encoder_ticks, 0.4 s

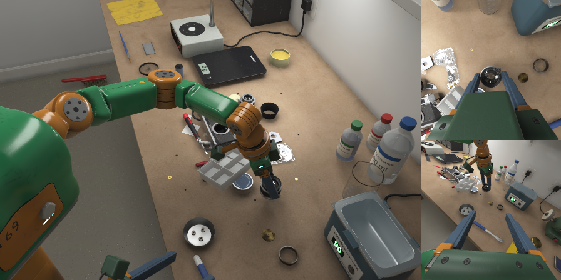R joints 116 33 -127 118 -59 0 -31, 374 76 186, 24 85 -48, 97 -17 18, 70. L joints 44 68 -38 92 60 -84 47, 417 390 64, 30 17 -94, 52 -85 1, 49. Torso joints 756. Camera 526 -137 783, -31 60 -74, 89 45 0
3372,2425,604,3387,1372,2045,1693,70,2545,2825,1613,3094,2733,1097,2577,49,756

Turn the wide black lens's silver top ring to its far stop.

3372,2426,604,3388,1372,2045,1692,70,2506,2815,1602,3070,2714,1153,2576,43,756
